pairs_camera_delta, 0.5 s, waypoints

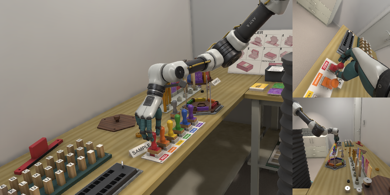R 26 132 1056, 12 94 31, -57 32 -76, 32, tips 15 23 124, 23 70 125, 7 70 125, -10 40 66, -21 39 60. Base. Camera 546, -10 -94 -32

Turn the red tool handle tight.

position x=-2 y=+0 z=+0 rotation rx=-4.9 ry=-48.7 rz=-15.6 grip=-1 thumb thumb_x=+0 thumb_y=-1 thumb_z=+0 index index_x=+0 index_y=+0 index_z=+0 middle middle_x=+0 middle_y=+0 middle_z=+0 ring ring_x=+0 ring_y=+0 ring_z=-1 little little_x=-1 little_y=+1 little_z=+0 | base forward=+0 left=+0 turn_left=+0.0
